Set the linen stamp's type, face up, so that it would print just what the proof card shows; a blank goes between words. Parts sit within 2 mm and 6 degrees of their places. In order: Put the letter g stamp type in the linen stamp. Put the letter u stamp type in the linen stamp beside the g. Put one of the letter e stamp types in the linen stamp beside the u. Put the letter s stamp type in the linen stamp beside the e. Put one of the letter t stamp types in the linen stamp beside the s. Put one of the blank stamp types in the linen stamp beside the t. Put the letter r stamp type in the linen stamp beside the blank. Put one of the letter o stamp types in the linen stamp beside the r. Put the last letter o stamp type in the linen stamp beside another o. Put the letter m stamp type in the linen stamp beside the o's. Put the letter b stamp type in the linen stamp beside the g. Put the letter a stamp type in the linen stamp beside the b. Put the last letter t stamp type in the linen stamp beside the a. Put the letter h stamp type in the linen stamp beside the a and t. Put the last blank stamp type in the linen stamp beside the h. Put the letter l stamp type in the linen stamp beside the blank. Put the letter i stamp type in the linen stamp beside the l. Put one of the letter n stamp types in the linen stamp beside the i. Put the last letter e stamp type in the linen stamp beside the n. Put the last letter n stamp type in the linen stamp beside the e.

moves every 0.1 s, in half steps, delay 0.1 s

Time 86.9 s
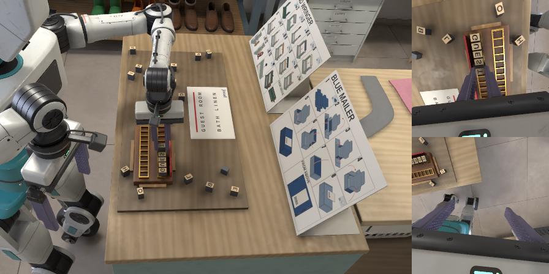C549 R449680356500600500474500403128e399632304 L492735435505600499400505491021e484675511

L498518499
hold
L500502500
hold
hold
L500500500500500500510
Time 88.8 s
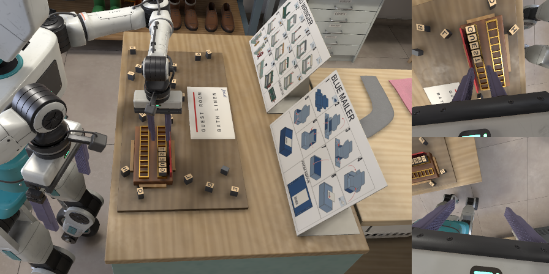C549 R449680356500600500474500403128e399632304 L489728448504600499400505508032e478671523

L475500608503540503500
L475504608503540503500
L477510609503540503500
L477514611503540503500
L475516608501540503500
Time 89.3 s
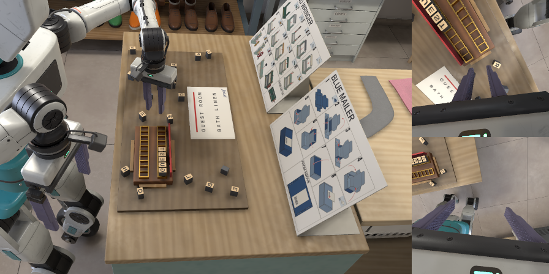C549 R449680356500600500474500403128e399632304 L483730475502600499409502541032e454673548

L477520605501540503500
L479526599503536503500
L485532573502528501500
L490534548502518501500
L493522523
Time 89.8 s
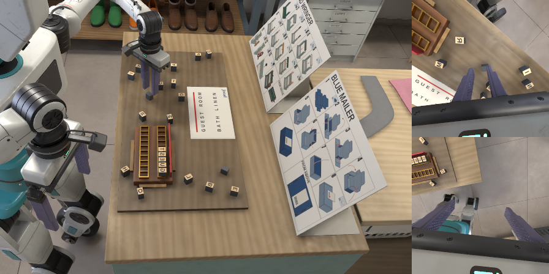C549 R449680356500600500474500403128e399632304 L477737500500600499426501567032e429673559

hold
hold
hold
L503524499
L503544499500502500486
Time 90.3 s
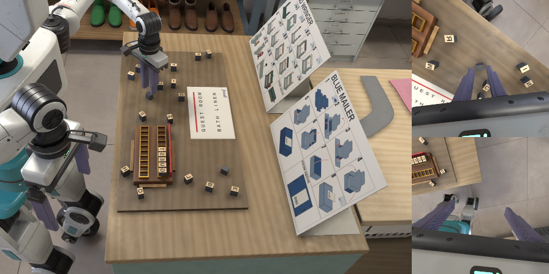C549 R449680356500600500474500403128e399632304 L477739501500600500427500568032e429673559

L503534499
L502512501
L500502500
hold
hold
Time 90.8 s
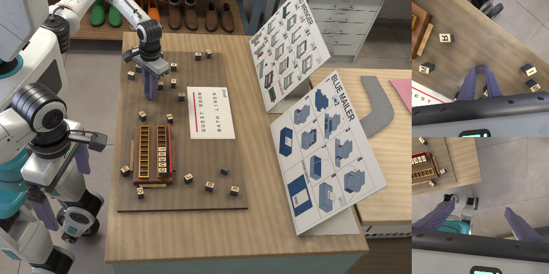C549 R449680356500600500474500403128e399632304 L477745501499600500428500569021e429673559

hold
hold
L500476500
L500450500
L500434500
L499432497500498500500
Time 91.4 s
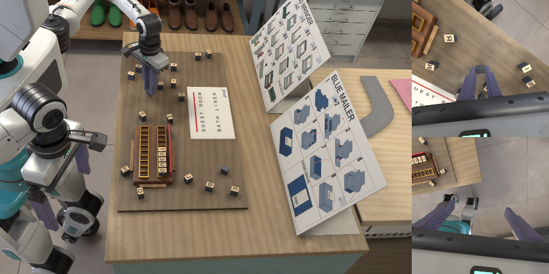C549 R449680356500600500474500403128e399632304 L477736501500600500428500569021e429673559

L503442486500494500500
L508458469500488500500
L514470441500476500500
Re498500499 L519480417500468500500e592496462
L521488405499464497500
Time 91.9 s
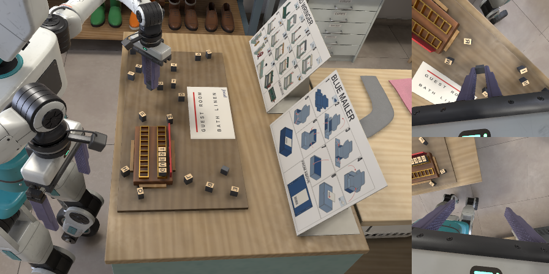C549 R449680356500600500474500403128e399632304 L480725489500600500417500556021e444672554

L524492400499460497500
L522496399497458497500
L524500398497460497500
L522504397497460497500
L522508399497460497500
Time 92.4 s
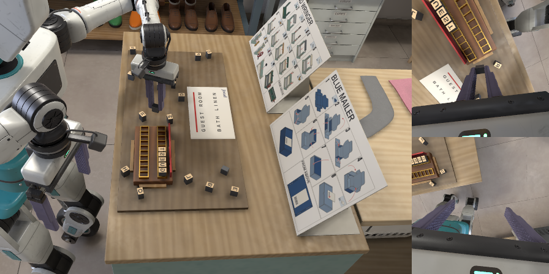C549 R449680356500600500474500403128e399632304 L487724462503600500402503521021e470671534

L522512404497460497500e559496420
L519518411496464499500e547496422
L515526433496474499500e531502441
L509530459499484497500
L503520480498492499500
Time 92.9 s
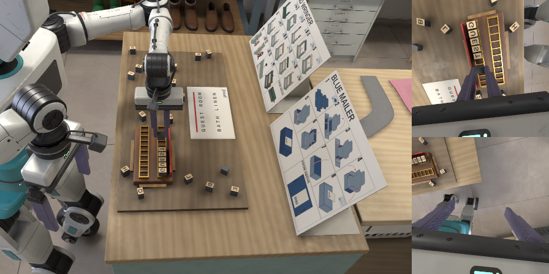C549 R449680356500600500474500403128e399632304 L491730441505600500400505493021e482671516

hold
hold
hold
L502514501
L501528503
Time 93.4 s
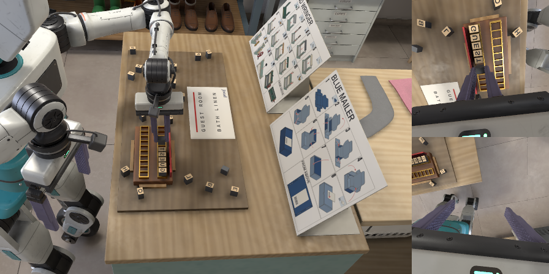C549 R449680356500600500474500403128e399632304 L491732440505600499400505492021e482672515

L501530503
L499526502
L500522500
L498518499
hold
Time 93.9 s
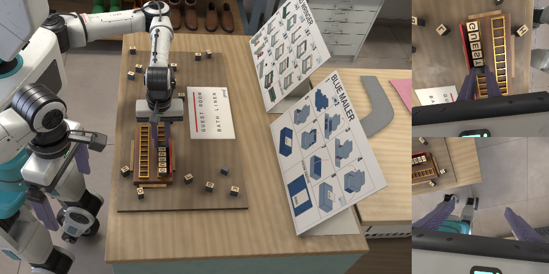C549 R449680356500600500474500403128e399632304 L491739441505600499400505492021e482675516

L500502500
L500500500500500500500
hold
L500500500500500500510
L500500500500500500504
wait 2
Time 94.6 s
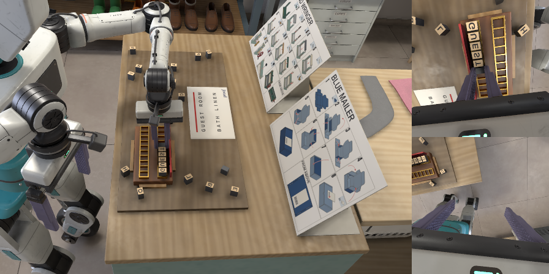C549 R449680356500600500474500403128e399632304 L491739441504600499400504492031e481675516

L506500500
hold
hold
hold
L500476500
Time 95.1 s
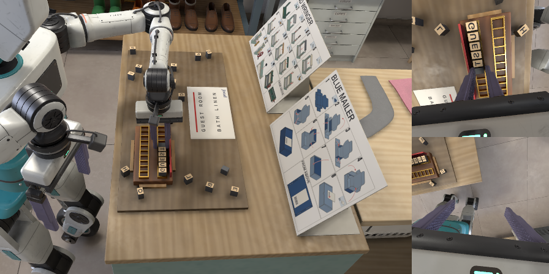C549 R449680356500600500474500403128e399632304 L491739441505600499400505492025e481675516

L500456500500498500507
L498454506498488499500
L492466514498474499500
L485478528497450501500
L479486539497430503500
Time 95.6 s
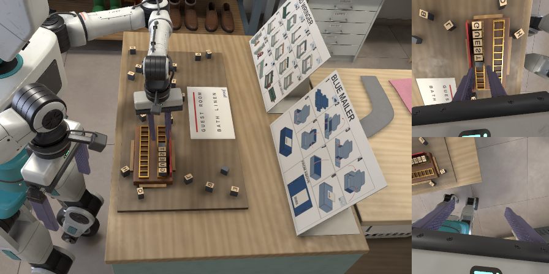C549 R449680356500600500474500403128e399632304 L489729445505600499407504464032e480672519

L474492546497418503500e475490542
L475498548499414504500e473488541
L473502548499414504500
L473504548497414503500
L473508548497412503500
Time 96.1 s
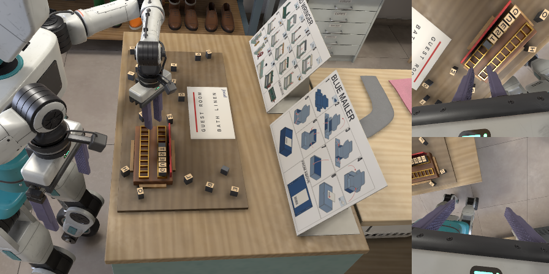C549 R449680356500600500474500403128e399632304 L482729457504600499454501411032e472670531

L473510548499412504500
L475514548499414504500
L475518548499414504500
L474524546500416504500
L475528542501422503500
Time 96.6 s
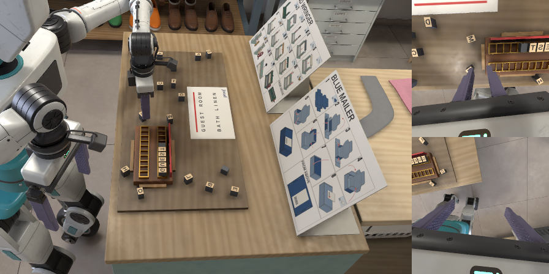C549 R449680356500600500474500403128e399632304 L475733470501600500534499406032e460673543

L483530532501442503500
L490528522499462502500
L495516509500482500500
hold
hold
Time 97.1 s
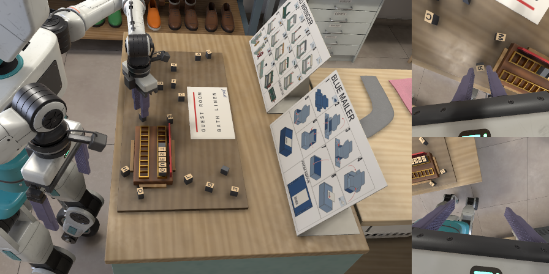C549 R449680356500600500474500403128e399632304 L472739475501600500562500421032e455675547

hold
L502522501
L502540501500502500486e499502502
L500532500e499498502
L500512500e497502501
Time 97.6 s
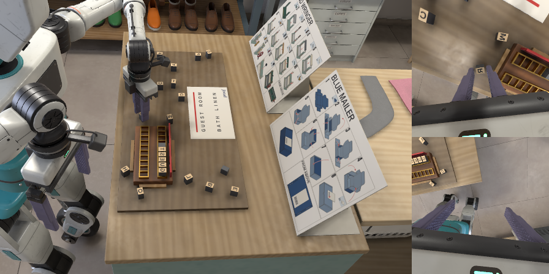C549 R449680356500600500474500403128e399632304 L472744475500600500561500421032e455675547

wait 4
L500500500500500500496
hold
hold
L500474500
L500448500
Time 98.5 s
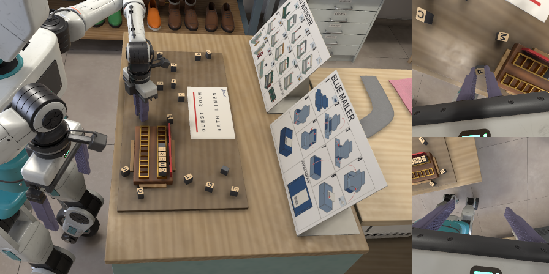C549 R449680356500600500474500403128e399632304 L473742475501600500561500421021e455675548

L500436500
L501434498500502500500
L505444493500512500500
L507460488502528501500
L514474475502550501500
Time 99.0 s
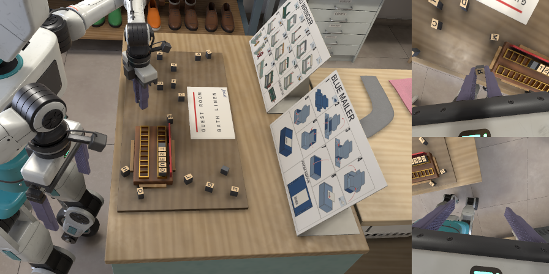C549 R449680356500600500474500403128e399632304 L473727473501600500552500415021e457671546

L522484466501570498500
L526490461501580498500e538492468
L524494460501584498500e536494467
L525498458501586496500e536494462
L527500459501586496500
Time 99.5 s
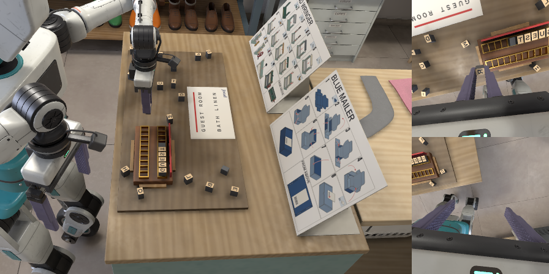C549 R449680356500600500474500403128e399632304 L480724462503600500473501404021e468669536

L527500459501586496500
L525502458501586498500
L525504458501586496500
L527506459501586496500
L524510460503584497500e523500462
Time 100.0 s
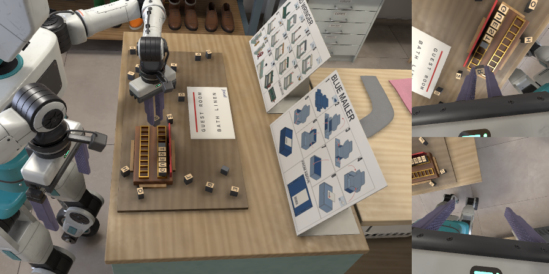C549 R449680356500600500474500403128e399632304 L487725452504600499415503447021e476671526

L523514464503578497500
L517520472501558496500
L511526483501538498500
L505518491500518500500
L501506498500506500500
